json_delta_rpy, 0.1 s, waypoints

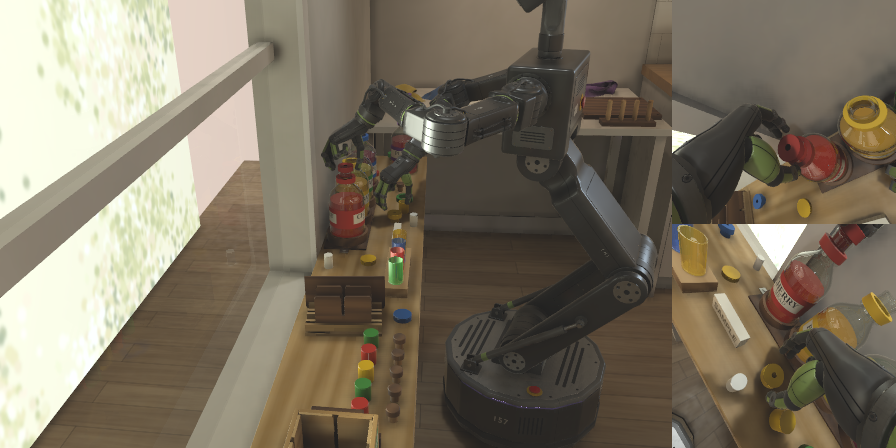R 381 205 63, -1 1 -100, 65 76 0, 62, tips 15 8 124, 24 85 125, 6 85 125, -10 40 66, -22 39 60. L 461 370 228, 0 4 -100, -94 -34 -1, 52, tips 15 -12 124, 24 -80 126, 6 -78 125, -10 -41 58, -22 -41 53. Base. Camera -291 1777 825, 44 -79 -44, -88 -47 -4

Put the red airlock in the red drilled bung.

{"right": {"position": {"x": 0.0, "y": -0.1, "z": 0.0}, "rotation": {"roll": -0.1, "pitch": 0.1, "yaw": -0.2}, "thumb": {"thumb_x": 0.1, "thumb_y": -0.1, "thumb_z": 0.0}, "index": {"index_x": 0.0, "index_y": 0.2, "index_z": 0.0}, "middle": {"middle_x": 0.0, "middle_y": 0.2, "middle_z": 0.0}, "ring": {"ring_x": 0.0, "ring_y": 0.1, "ring_z": -0.1}, "little": {"little_x": 0.2, "little_y": -0.1, "little_z": 0.0}}, "left": {"position": {"x": -10.1, "y": 6.8, "z": 24.4}, "rotation": {"roll": 0.0, "pitch": -0.1, "yaw": 0.0}, "grip": 0.59, "thumb": {"thumb_x": 0.0, "thumb_y": 0.4, "thumb_z": 0.0}, "index": {"index_x": -0.1, "index_y": -2.9, "index_z": -0.5}, "middle": {"middle_x": 0.0, "middle_y": -3.8, "middle_z": -0.1}, "ring": {"ring_x": 0.0, "ring_y": 0.9, "ring_z": 6.0}, "little": {"little_x": 1.1, "little_y": 1.9, "little_z": 5.1}}, "base": {"forward": -0.2, "left": 0.4, "turn_left": 0.0}}
